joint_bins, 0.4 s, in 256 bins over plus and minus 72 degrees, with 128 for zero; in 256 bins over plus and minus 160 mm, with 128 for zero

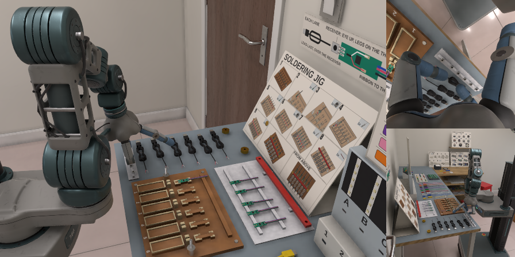R joints 1 -84 -7 143 10 41 -25, 298 231 839, 13 3 -99, -20 98 0, 29, tips 0 -20 128, 124 0 138, 0 29 128, -124 0 138. Torso joints 502. Base. Camera 429 -601 1459, 5 84 -53, 100 -7 -2

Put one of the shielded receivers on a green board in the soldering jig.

128 128 128 128 128 128 128 25 128 129 128 127 128 129 128 125 127 129 128 130 128 128 128 128
